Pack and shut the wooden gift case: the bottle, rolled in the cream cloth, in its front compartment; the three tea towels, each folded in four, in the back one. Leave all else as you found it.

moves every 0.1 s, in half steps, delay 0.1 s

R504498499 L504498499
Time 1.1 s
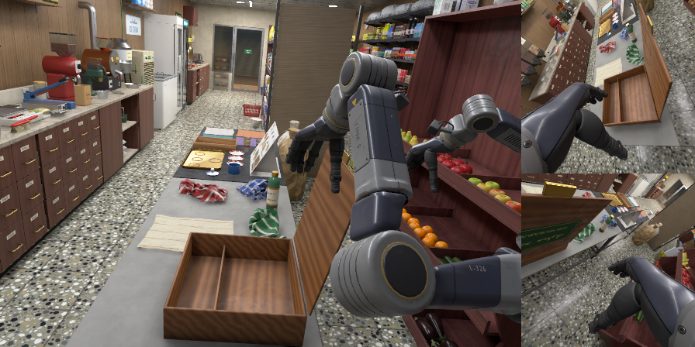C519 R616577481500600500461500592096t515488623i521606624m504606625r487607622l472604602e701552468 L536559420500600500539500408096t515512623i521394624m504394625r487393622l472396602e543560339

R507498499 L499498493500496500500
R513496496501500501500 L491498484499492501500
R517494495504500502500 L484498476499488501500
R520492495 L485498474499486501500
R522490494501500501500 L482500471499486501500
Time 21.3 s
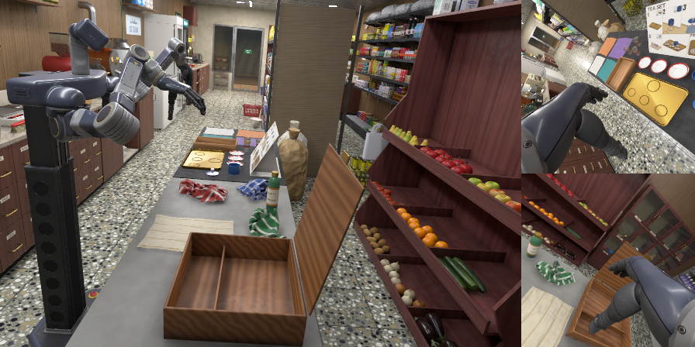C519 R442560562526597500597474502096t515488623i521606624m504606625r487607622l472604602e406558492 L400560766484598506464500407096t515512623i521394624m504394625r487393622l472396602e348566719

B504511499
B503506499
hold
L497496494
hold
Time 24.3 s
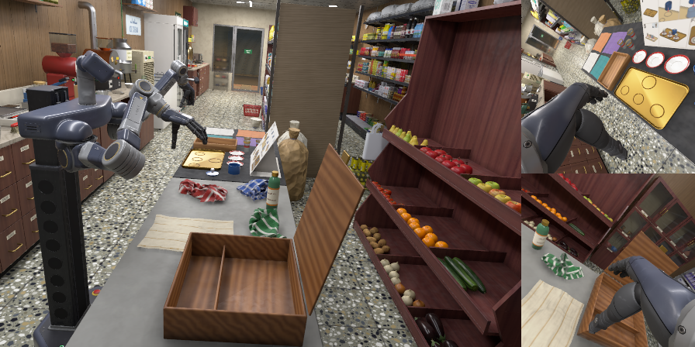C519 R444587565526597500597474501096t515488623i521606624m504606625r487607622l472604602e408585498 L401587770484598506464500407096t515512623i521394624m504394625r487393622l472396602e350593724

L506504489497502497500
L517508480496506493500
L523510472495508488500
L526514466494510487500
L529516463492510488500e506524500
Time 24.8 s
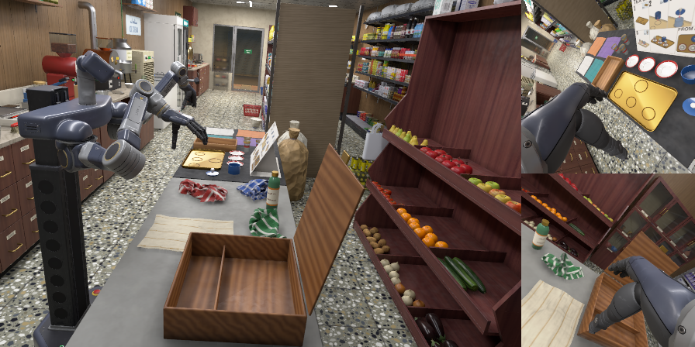C519 R444587565526597500597474502096t515488623i521606624m504606625r487607622l472604602e409585498 L407590764491600503458499409096t515512623i521394624m504394625r487393622l472396602e352597725

L533518462491512487500e496512501
L538520458491512484500e493516501
L538520455490512482500e490516501
L542524451488514481500e497526500
L545522449488516481500
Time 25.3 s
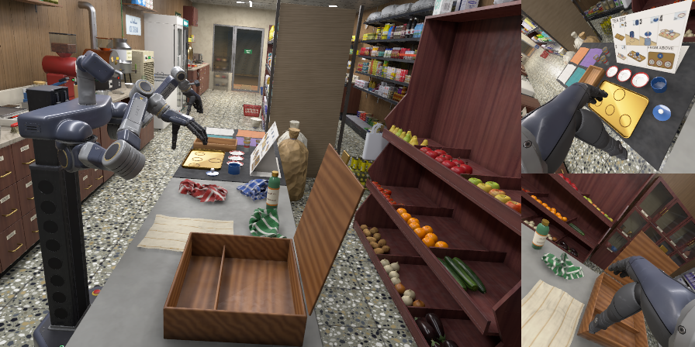C519 R444588565526597500597474501096t515488623i521606624m504606625r487607622l472604602e409585498 L418596753506600494448498415096t515512623i521394624m504394625r487393622l472396602e350603725

L548524446488518481500
L550526445489518478500
L551528443487516477500
L553530442487518477500
L554530441487518477500
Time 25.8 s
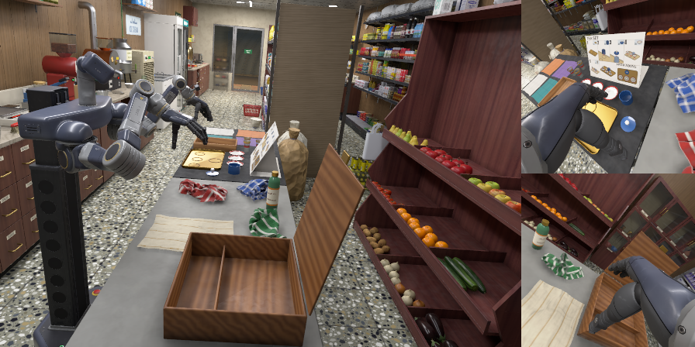C519 R444587565526597500597474502096t515488623i521606624m504606625r487607622l472604602e409585498 L433604738523595480434501425096t515512623i521394624m504394625r487393622l472396602e356617723

L557530438486518478500e521556481
L557532438484520476500
L557532438486520475500
L559534437486520475500
L562534437486518475500
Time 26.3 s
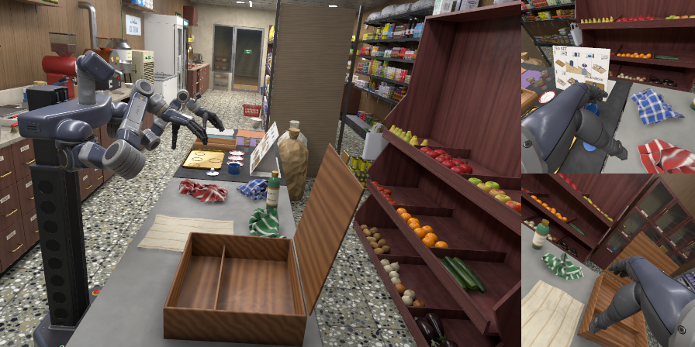C519 R444587565526597500597474502096t515488623i521606624m504606625r487607622l472604602e409585498 L450612720538584462422507438096t515512623i521394624m504394625r487393622l472396602e363633716

L562534437486518475500
L562534437484518476500
L563538441480514478500
L563540444479510479500
L564542448477508483500
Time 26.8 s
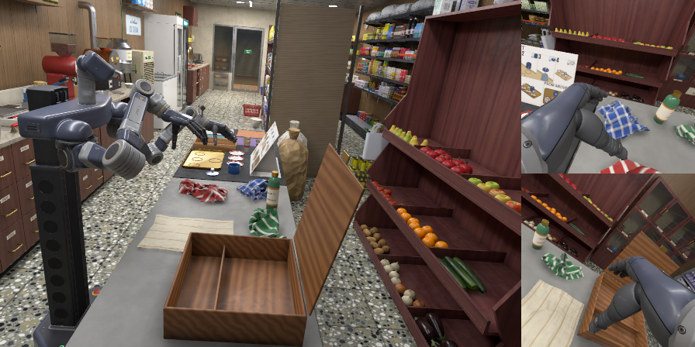C519 R444587565526597500597474501096t515488623i521606624m504606625r487607622l472604602e409585498 L468622703548567443416515447096t515512623i521394624m504394625r487393622l472396602e369649704

L565544450474504486500
L565546453471502488500
L564546454471502488500
L562544455471500488500
L561542457472500490500
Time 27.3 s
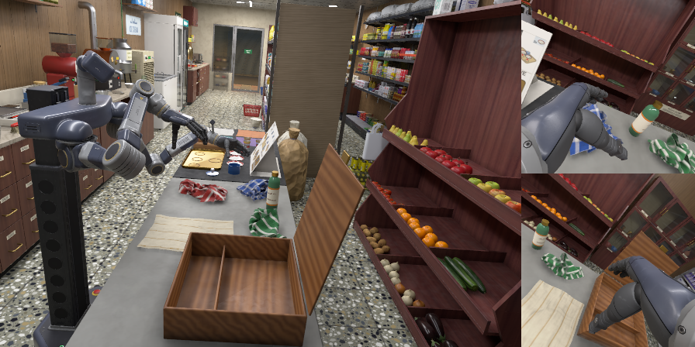C519 R444588565526597500597474501096t515488623i521606624m504606625r487607622l472604602e409585498 L487634690552544427416510447096t515512623i521394624m504394625r487393622l472396602e375657692

L558540459475500490500
L556540461475500490500
L553538463475500490500
L550536463476500492500
L547532466479500492500
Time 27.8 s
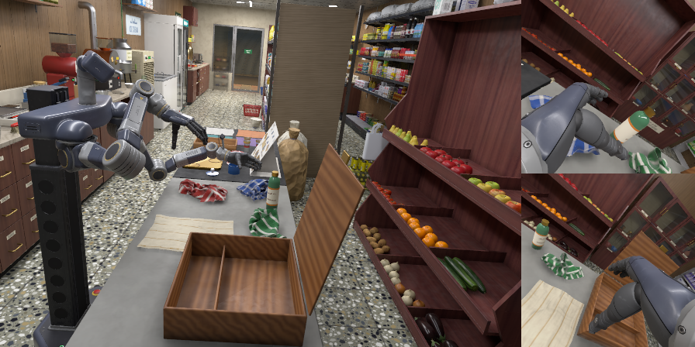C519 R444588565526597500597474501096t515488623i521606624m504606625r487607622l472604602e409585498 L502644679554521418416504446096t515512623i521394624m504394625r487393622l472396602e382660683

L543530467482500492500
L538528471482500492500
L536526474483500493500
L530522476485500495500
L527516479488500495500
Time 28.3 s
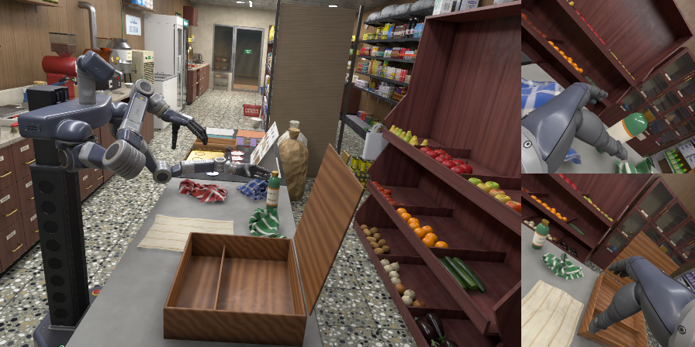C519 R444588565526597500597474501096t515488623i521606624m504606625r487607622l472604602e409585498 L513651671554503416416501446096t515512623i521394624m504394625r487393622l472396602e390659676

L516510485493500498500
hold
L497498500
hold
hold
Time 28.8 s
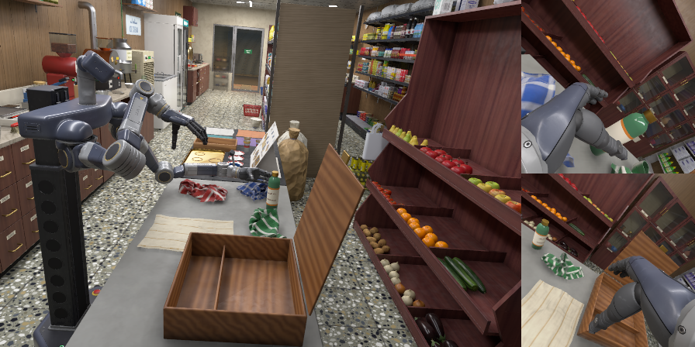C519 R444587565526597500597474501096t515488623i521606624m504606625r487607622l472604602e409585498 L516653669554500416416500446096t515512623i521394624m504394625r487393622l472396602e392658675

hold
L499498501
hold
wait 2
L506502489t500496501i500505501m500505500r500505500l500503502
L514508474
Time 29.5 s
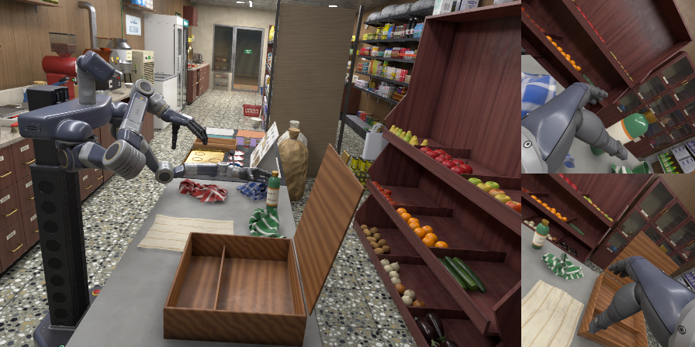C519 R444587565526597500597474501096t515488623i521606624m504606625r487607622l472604602e409585498 L516653669554500416416500446096t515511623i521396625m504395625r488395622l472396603e392658674

L522514462t500496501i500506501m500505500r500505500l500503502
L528516453t500495501m500501500r500504500l500503502
L531516451t500483503i500508502m500504501
L531518448t500494501i500502500m500502500
L531514448t500487501i500507501m500505500
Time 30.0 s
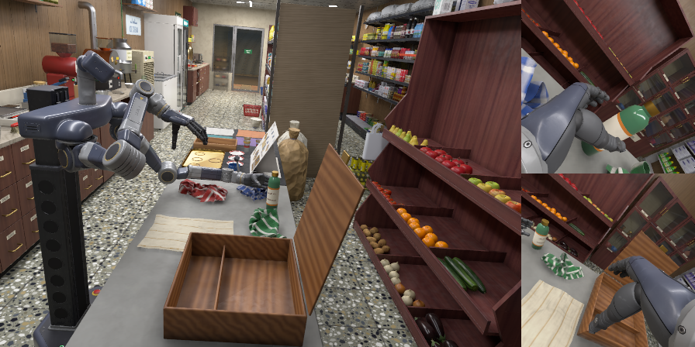C519 R444588565526597500597474501096t515488623i521606624m504606625r487607622l472604602e409585498 L525658657554500416416500446079t515497626i521406627m504401626r488401622l472402606e399655668

L528510451t500508499i500495499m500499500
L525504459t500508498i500496499m500499500
L517504468t500509498
L508502482
L500498494
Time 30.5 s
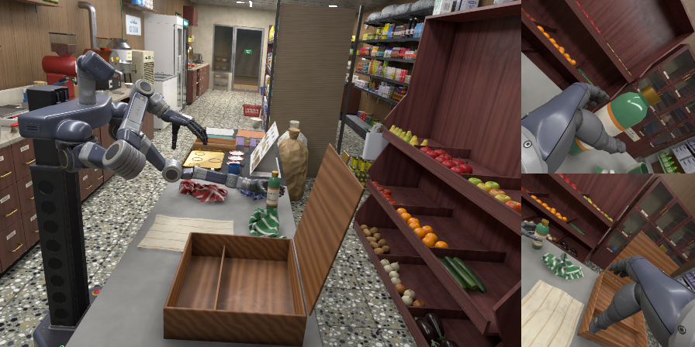C519 R444588565526597500597474501096t515488623i521606624m504606625r487607622l472604602e409585498 L531660647554500416416500446087t515504625i521402626m504401626r488401622l472402606e405651662

hold
hold
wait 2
Lt500495500i500505500m500504500r500505500l500505502
hold
Lt500496500i500504500m500505500r500505500l500505502
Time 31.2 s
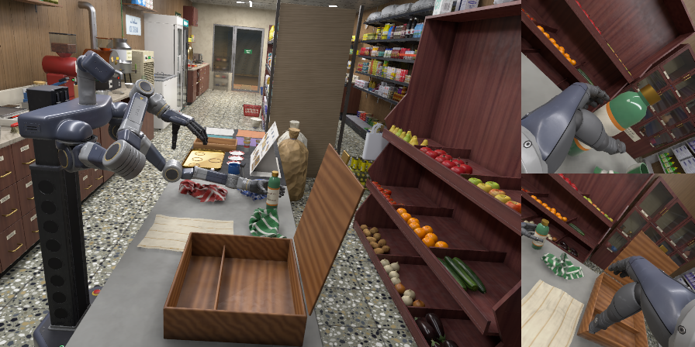C519 R444588565526597500597474501096t515488623i521606624m504606625r487607622l472604602e409585498 L531660647554500416416500446080t515501625i521407626m504404626r488405622l473408608e405651662

Lt500496500i500504500m500505500r500505500l500506501
Lt500496500i500504500m500505500r500505500l500504500
Lt500496500i500504500m500505500r500505500l500502500
Lt500496500i500504500m500505500r500505500l499498499
Lt500496500i500504500m500505500r500505500l499497498
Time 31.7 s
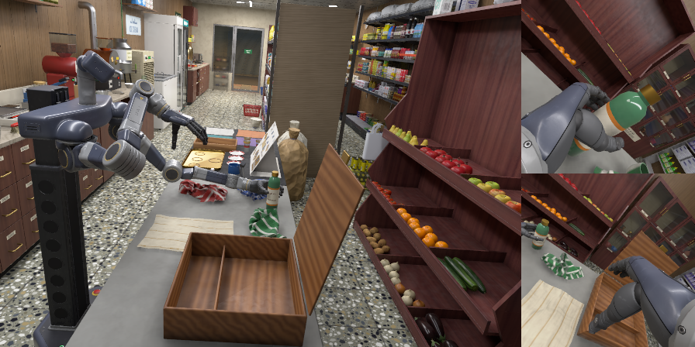C519 R444588565526597500597474501096t515488623i521606624m504606625r487607622l472604602e409585498 L531660647554500416416500446068t515495625i521412626m504412626r488413622l474417611e405651662

Lt500496500i500504500m500505500r500505500l499497498
Lt500496500i500504500m500505500r500505500l499492498
Lt500496500i500505500m500505500r500505500
Lt500496500i500505500m500505500r500505500
Lt500501500i500505500m500505500r500505500
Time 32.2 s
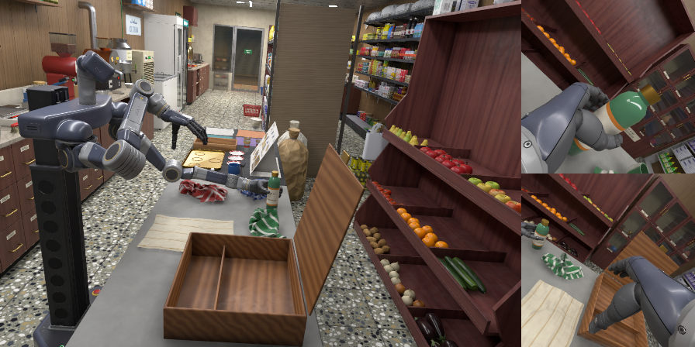C519 R444588565526597500597474501096t515488623i521606624m504606625r487607622l472604602e409585498 L531660647554500416416500446055t515490625i521420626m504420626r488421622l472410609e405651662

Lt500501500i500505500m500505500r500505500
Li500505500m500506500r500505500
Li500505500m500506500r500499500
Li500505500m500500499
Lt500498500i500501500m500501499r500501500
Lt501484499i500506499m500504499r500502500
Lt502471496i500513497m500509498r500503499l500501500
Lt502464492i500518495m500511497r500505499l500502501
